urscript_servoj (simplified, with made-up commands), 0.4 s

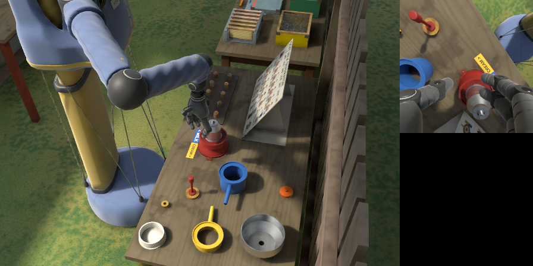R joints 94 62 -119 128 -68 -14 25, 524 -357 199, 0 1 -100, -61 79 1, 50, tips 0 -36 176, 15 36 178, -15 36 178. Torso joints 883. Base. Camera 698 -1681 1507, -9 70 -71, 100 9 -4
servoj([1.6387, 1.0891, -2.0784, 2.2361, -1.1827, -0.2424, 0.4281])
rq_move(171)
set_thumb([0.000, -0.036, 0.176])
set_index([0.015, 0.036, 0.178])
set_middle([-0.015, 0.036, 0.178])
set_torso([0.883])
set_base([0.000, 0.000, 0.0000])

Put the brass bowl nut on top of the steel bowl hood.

servoj([1.6759, 1.2872, -2.1633, 2.2387, -1.1593, -0.2725, -0.1683])
rq_move(172)
set_thumb([0.000, -0.037, 0.177])
set_torso([0.880])
set_base([0.000, 0.000, -0.0003])
